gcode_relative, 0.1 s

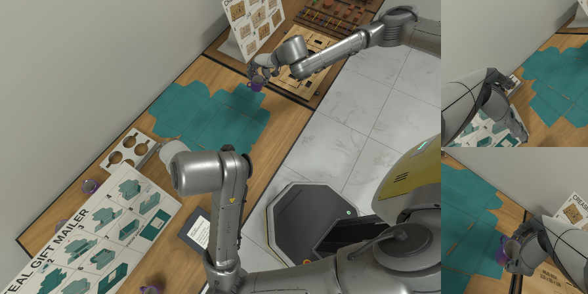R 672 -124 836, -1 -1 -100, 100 10 -1, 47, tips 13 19 134, 25 82 136, 7 82 136, -11 75 131. L 525 366 998, 0 0 -100, -100 0 0, 104, tips 9 10 133, 25 -112 135, 7 -113 135, -11 -113 131. Base. Camera 299 411 1548, 32 -25 -91, -68 -73 -4

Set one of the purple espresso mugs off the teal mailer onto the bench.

T1 G91 G1 X23.5 Y1.3 Z-0.5 A0.0 B0.2 C3.0 S32.4
